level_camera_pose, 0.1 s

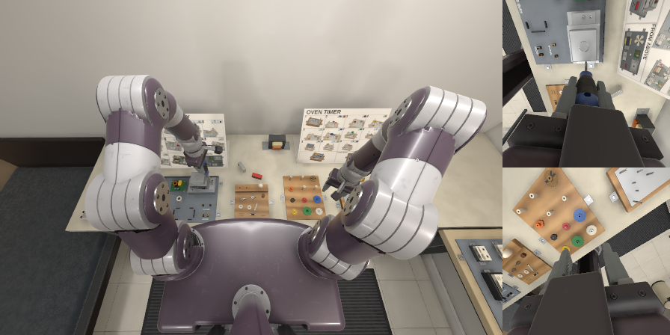R 327 700 279, 0 100 0, 89 0 -46, 52. L -205 690 385, 0 100 -1, 22 1 98, 32. Base. Camera 907, 0 87 48, 100 0 0
R582675320500600500589500454052 L449673346500600499522501598032 B500500500

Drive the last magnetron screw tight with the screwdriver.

L448673345500600500474500596000
